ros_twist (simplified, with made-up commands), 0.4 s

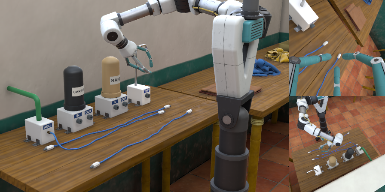R 551 -292 241, -23 -69 -69, -93 -6 36, 30, tips 0 -22 200, 19 11 200, -18 11 200. Camera -509 1387 758, 51 -80 -31, -84 -54 0

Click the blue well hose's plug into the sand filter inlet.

twist: {linear: {x: 0.000, y: 0.002, z: -0.089}, angular: {x: 0.00, y: 0.00, z: 0.00}}
gripper: {position: 0.030}
thumb: {thumb_x: 0.000, thumb_y: 0.000, thumb_z: 0.000}
index: {index_x: 0.000, index_y: 0.000, index_z: 0.000}
middle: {middle_x: 0.000, middle_y: 0.000, middle_z: 0.000}
